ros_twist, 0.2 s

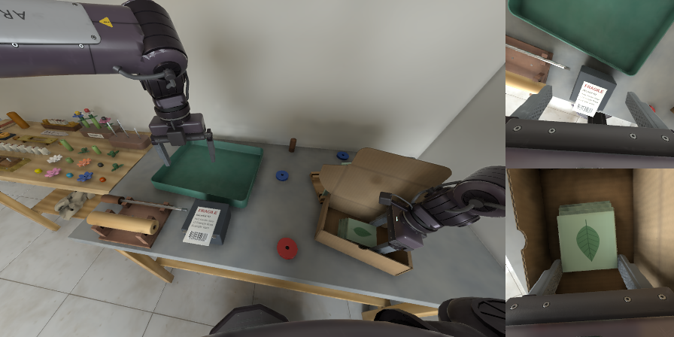R 301 -410 42, 13 20 -97, 83 -56 0, 80. L 500 111 246, 0 0 -100, 0 -100 0, 110. Base. Camera 135 -13 553, 70 -9 -71, -13 -99 0

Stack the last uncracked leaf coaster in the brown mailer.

right_twist: {linear: {x: 0.002, y: -0.004, z: -0.004}, angular: {x: -0.03, y: -0.01, z: 0.00}}
right_gripper: {position: 0.095}
left_twist: {linear: {x: 0.000, y: 0.000, z: 0.000}, angular: {x: 0.00, y: 0.00, z: 0.00}}
left_gripper: {position: 0.110}
cmd_vel: {linear: {x: 0.000, y: 0.000}, angular: {z: 0.00}}
